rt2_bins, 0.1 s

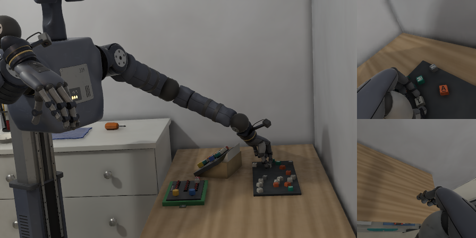R 436 -428 442, 0 0 -100, 100 0 0, 96, tips 15 -12 123, 21 106 124, 4 106 125, -13 107 122, -28 104 102. L 452 677 24, 25 -1 -97, -2 -100 0, 11, tips 15 -28 125, 15 -65 125, 7 -44 75, -10 -41 66, -21 -39 60. Base. Camera 1296 -1282 675, -53 83 -21, 85 52 -7

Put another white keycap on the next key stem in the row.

0 128 128 128 128 128 128 0 128 128 128 128 128 128 128 128 128 128 128 128 128 128 128 128 128 128 128 128 128 244 128 128 128 128 129 128 128 128 128 128 128 128 128 128 128 128 128 128
